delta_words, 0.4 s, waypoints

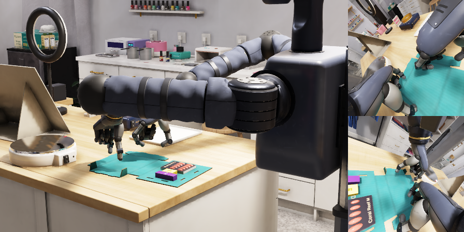R -74 491 1677, -4 100 0, -99 -4 -15, 32, tips 16 14 110, 16 77 109, 6 44 74, -10 40 66, -21 39 60. L -184 491 1626, 2 100 -4, 42 -4 -90, 50, tips 15 -2 124, 15 -91 125, 6 -44 74, -10 -40 66, -22 -39 60. Base. Camera 538, 0 23 97, 100 2 0

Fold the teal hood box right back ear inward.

R right 24 down 28 away 3 ccw 3 tipleft 1 close 5t500504496i500498499m500500499r500501500l500499500 L right 27 down 18 away 24 tipaway 1 cw 3 tipleft 1 open 3t500501500i500498500m500500500r500500500l500499500 B500500501
